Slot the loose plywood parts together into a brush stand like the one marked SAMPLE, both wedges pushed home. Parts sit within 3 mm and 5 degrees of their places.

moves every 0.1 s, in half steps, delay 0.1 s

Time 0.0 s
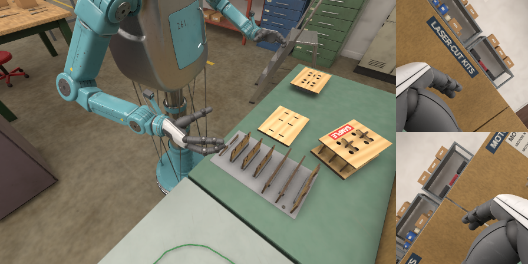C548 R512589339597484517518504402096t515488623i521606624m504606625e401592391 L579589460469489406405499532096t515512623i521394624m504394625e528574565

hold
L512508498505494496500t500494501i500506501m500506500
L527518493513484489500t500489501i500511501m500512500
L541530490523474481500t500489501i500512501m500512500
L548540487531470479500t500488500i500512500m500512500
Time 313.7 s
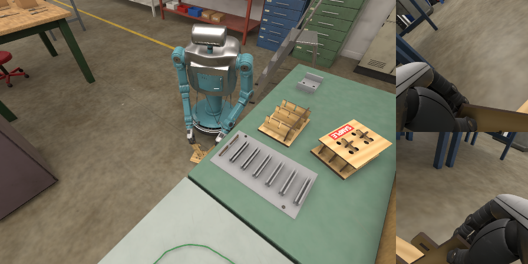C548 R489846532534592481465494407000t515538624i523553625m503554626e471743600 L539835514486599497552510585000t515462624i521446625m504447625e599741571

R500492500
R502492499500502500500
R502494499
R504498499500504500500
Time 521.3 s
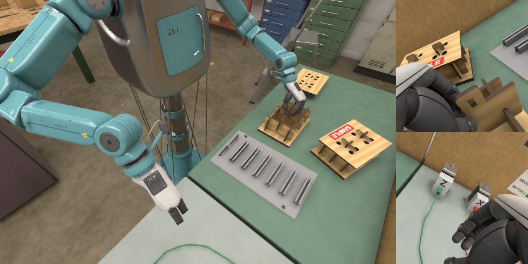C548 R488617299512599508556500417022t515528624i521565626m504566625e399562338 L603649413484597481427501569002t515462624i522445625m504445625e562589503

L500510500
L500506500
hold
hold
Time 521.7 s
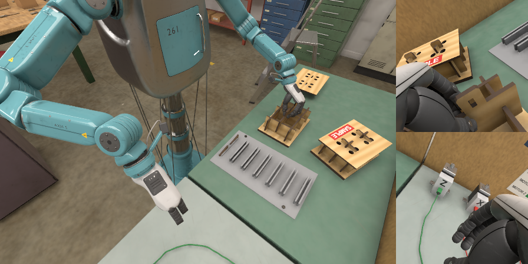C548 R488617299512599508556500417022t515528624i521565626m504566625e399562338 L603651413483597481427501569002t515462624i521445625m504445625e561589503

L500506500
L500512500
L500518500
L500522500
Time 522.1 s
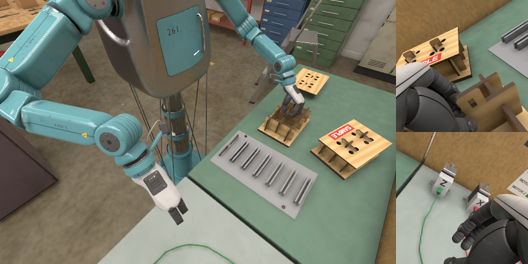C548 R488617299512599508556500417022t515528624i521565626m504566625e399562338 L603653413484597481427501569002t515462624i521445625m504445625e561590502

L500522500
L500520500
L500514500
L500510500t500494498i499504499m500503499
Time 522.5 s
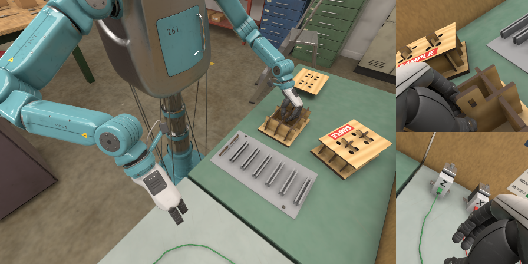C548 R488617299512599508556500417022t515528624i521565626m504566625e399562338 L603658413483597481427501569002t515462624i521445625m504445625e560591501

Lt500498499i500501499m500501499
L499502501500500500500t500501500i500499500m500499500
Lt500501500i500498500m500498500
L500502500t500502500i500498500m500498500
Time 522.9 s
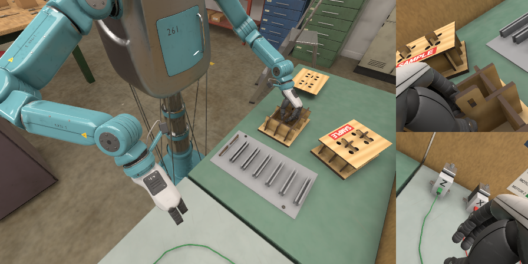C548 R488617299512599508556500417022t515528624i521565626m504566625e399562338 L603658413484597481427501569004t515463624i521444625m504444625e560591500

Lt500502500i500497500m500497500
Lt500505500i500495500m500494500
Li500495500
hold
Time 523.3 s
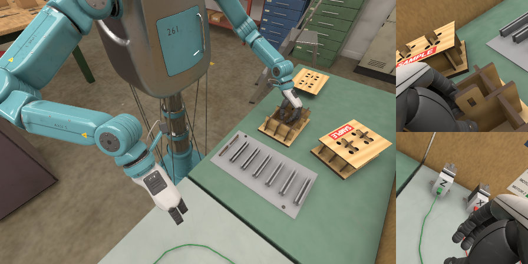C548 R488617299512599508556500417022t515528624i521565626m504566625e399562338 L603659413484597481427501569012t515467624i521440625m504439625e560591500

hold
hold
hold
L503490503
L504478504
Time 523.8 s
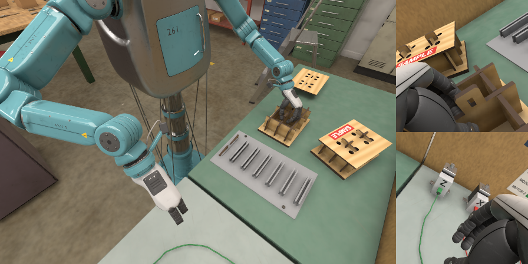C548 R488617299512599508556500417022t515528624i521565626m504566625e399562338 L603658413484597481427501569016t515469624i521438625m504437625e560591500

L505458506
L504436504
L503418503
L501412501
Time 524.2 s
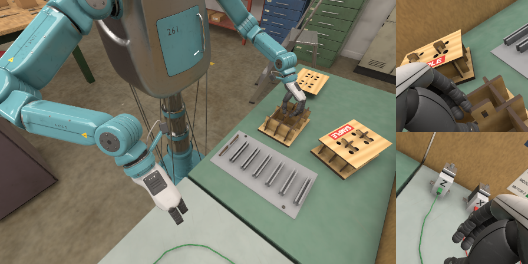C548 R488617299512599508556500417022t515528624i521565626m504566625e399562338 L604648414484597481427501569016t515469624i521438625m504437625e562589504

L500430500
L500454500
L500480500
L500494500
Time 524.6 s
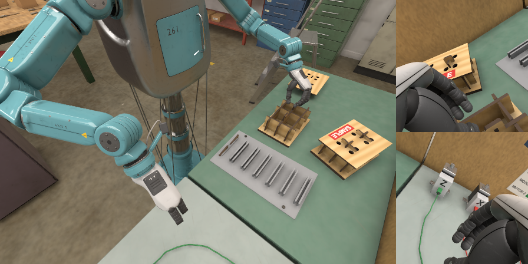C548 R488617299512599508556500417022t515528624i521565626m504566625e399562338 L604635414484597481427501569016t515469624i521438625m504437625e565585507

L500500500
hold
Li500499500
Lt500505501i499493502m501503498
Lt500518502i498479503m501515486
Lt500532501i496467501m501518468
Lt501534499i495466497m502514458
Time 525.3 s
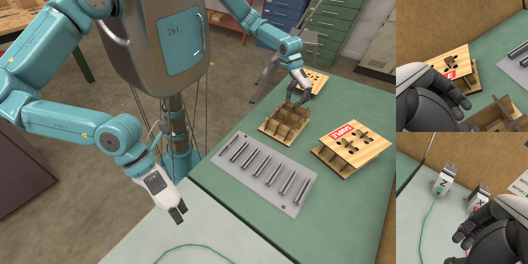C548 R488617299512599508556500417022t515528624i521565626m504566625e399562338 L604634414484597481427501569020t515471625i521433626m504439624e565585507

Lt501527496i496478495m501504470
Lm501501485
Lt500507498m500501494
Lm500500495
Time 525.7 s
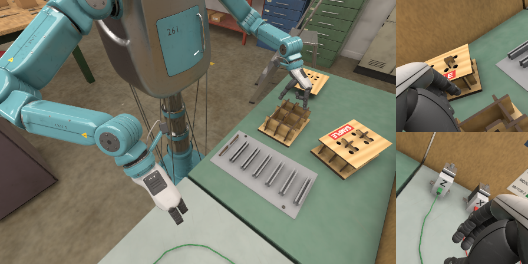C548 R488617299512599508556500417022t515528624i521565626m504566625e399562338 L604634414484597481427501569067t515510624i516399625m506456580e565585507

B500501500
B501506500
B504515500
B507527500
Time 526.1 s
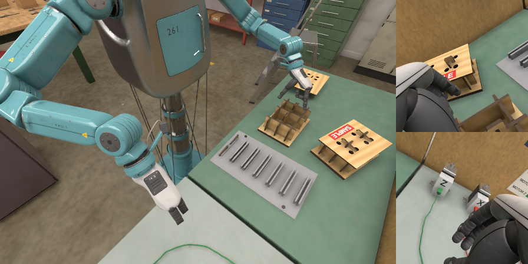C548 R488617299512599508556500417022t515528624i521565626m504566625e400562339 L604634414484597481427501569070t515512623i516399625m506456575e566585508

B510539500
B513549499
B515556499
B516559499
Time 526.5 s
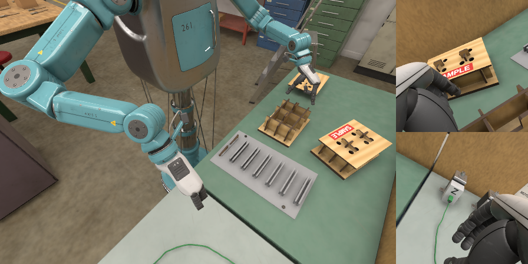C548 R502617309512599508556500417022t515528624i521565626m504566625e413562348 L618634424484597481427501569070t515512623i516399625m506456575e579585517

B516560499
B516559500
B514555500
B512548499
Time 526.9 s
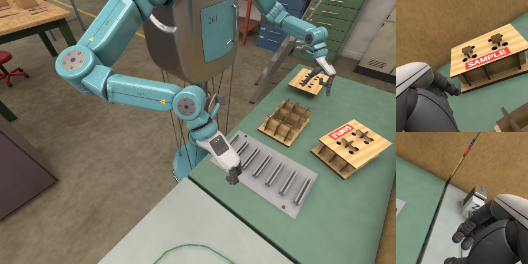C548 R525617324512599508555500417022t515528624i521565626m504566625e436562363 L641635439483597481428501569070t515512623i516399625m506456575e602585532

B510539499
B508528500
B505516500
hold
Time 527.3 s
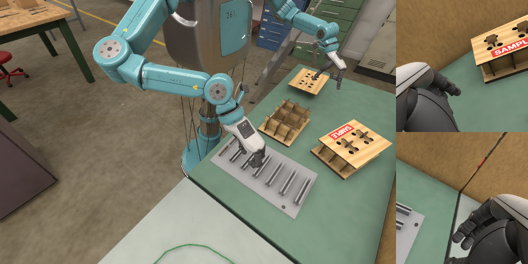C548 R540617335511599508555500417022t515528624i521565626m504566625e451562373 L656635449483597481428501569070t515512623i516399625m506456575e618585542

hold
hold
hold
hold
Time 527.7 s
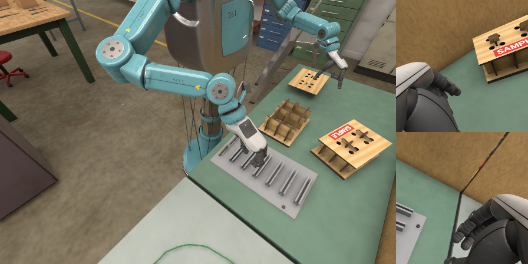C548 R540617335512599508555500417022t515528624i521565626m504566625e452562374 L657634449483597481428501569070t515512623i516399625m506456575e619585542

hold
hold
hold
hold
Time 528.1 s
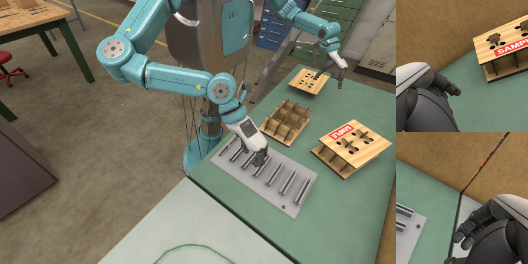C548 R541617335512599508555500417022t515528624i521565626m504566625e452562374 L657634449483597481428501569070t515512623i516399625m506456575e619585542

hold
hold
hold
L501500504500502500500t500497501i500499500
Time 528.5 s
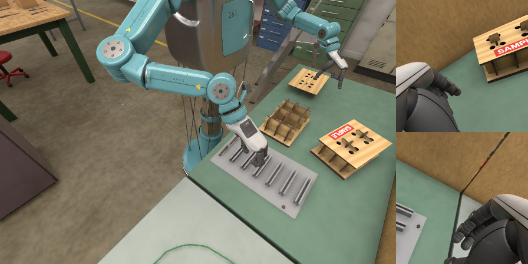C548 R541617335512599508555500417022t515528624i521565626m504566625e452562374 L657635449483597481428501569070t515512623i516399625m506456575e619585542

L509500535503516497500t500489501i500505500
L519500572506532497500t500484501i500511500
L524500599506546495500t500486501i500512500
L526500611506554492500t500497500i500502500m500500499
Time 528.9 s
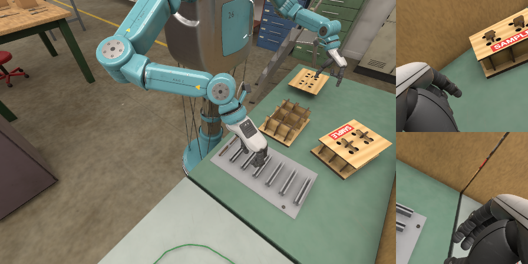C548 R541617335512599508555500417022t515528624i521565626m504566625e452562374 L659635457483597485436501577057t515502624i516405626m506456575e621580548

L523500616506556486500t500492500i500507500m500500497
L519498614507558483500t500499500i500501500m500500499
L515498613505560482500t500495500i500505500
L513504607504558480500t500501500i500499500m500500502
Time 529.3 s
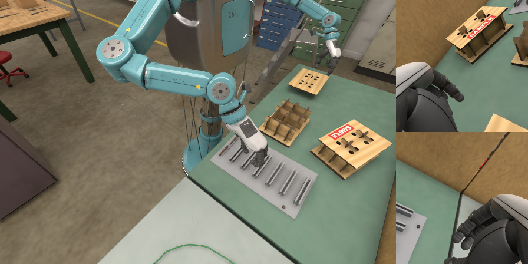C548 R541617335512599508555500417022t515528624i521565626m504566625e452562374 L664635481489599496471501596044t515494624i516413626m506456573e623568561

L508524578502542485500m500500501
L504548547502526490500
L500566521502514496500
L501576507
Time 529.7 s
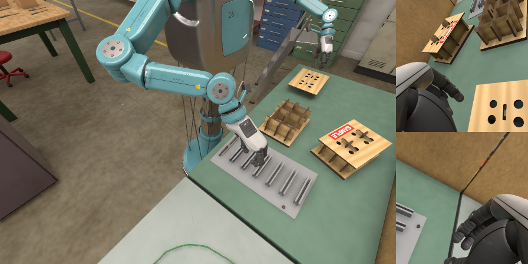C548 R541617335512599508555500417022t515528624i521565626m504566625e452562374 L666638497498600499500501600045t516494624i516412626m506456574e621566566

L500572500
L499558499
L500540500
L500524500
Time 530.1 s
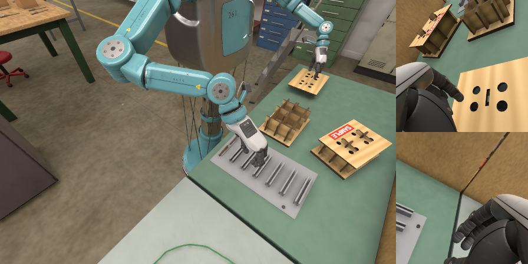C548 R541617335512599508555500417022t515528624i521565626m504566625e452562374 L666654499499600500505500600045t516494624i516412626m506456574e619575560

L500512500
hold
hold
hold
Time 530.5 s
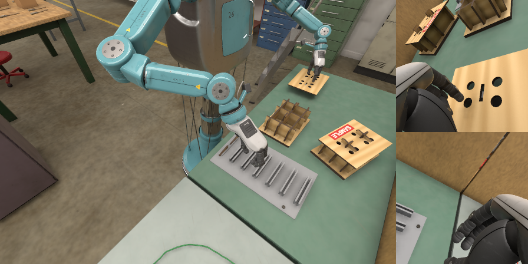C548 R541617335512599508555500417022t515528624i521565626m504566625e452562374 L666657499500600500505500600045t516494624i516412626m506456574e618577558

L500512500
L500524500501498499500
L500530500
L500526500
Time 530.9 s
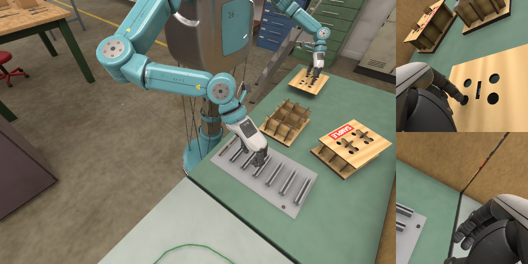C548 R541617335512599508555500417022t515528624i521565626m504566625e452562374 L666660499500600500504500600045t516494624i516412626m506456574e618578557

L499522499
L500516500
L500510500
hold
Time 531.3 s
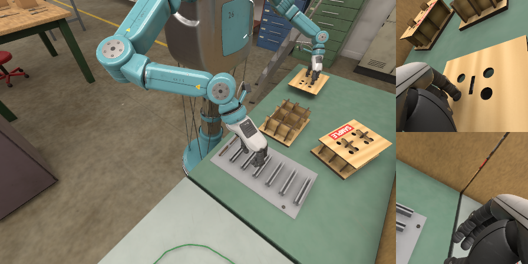C548 R541617335512599508555500417022t515528624i521565626m504566625e452562374 L666665499500600501504499600045t516494624i516412626m506456574e617581554

hold
Lt500498500i500502500
Lt500496500i500504500
hold
Lt500496500i500504500
Lt500502500i500504500
Lt500497500i500503500
Lt500491500i500509500m500500497
Lt501483499i501514499
Lm500500497
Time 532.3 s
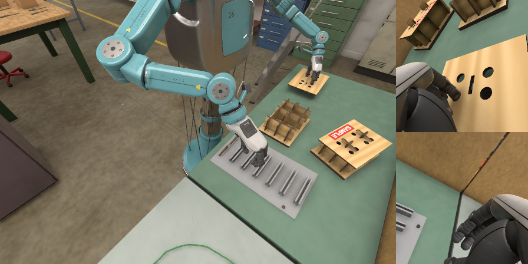C548 R541617335512599508555500417022t515528624i521565626m504566625e452562374 L666665499500600501504499600040t515491625i515417626m506456574e617581554

L500500500t501483498i501515498m500500497
Li501516498m500500497
Lm500500497
Lm500500497
L500498500
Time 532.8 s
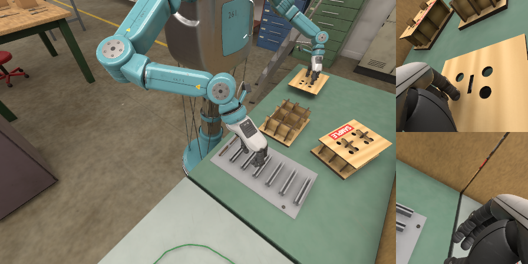C548 R541617335512599508555500417022t515528624i521565626m504566625e452562374 L666665499500600501504499600037t515489624i515419626m506456569e617581554

L500488500m500500497
L501472501
L500444500m500500497
L500418500
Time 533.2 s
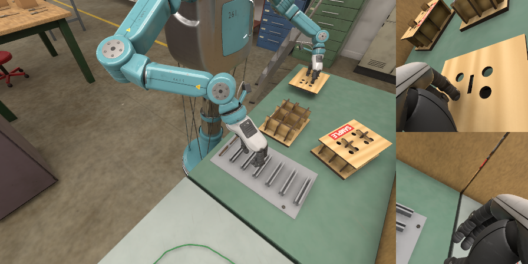C548 R541617335512599508555500417022t515528624i521565626m504566625e452562374 L666663499500600501504499600037t515489624i515419626m506456565e618580555

L500392500
L499382496m500499499
L487398474497498500500
L475428445497496500500
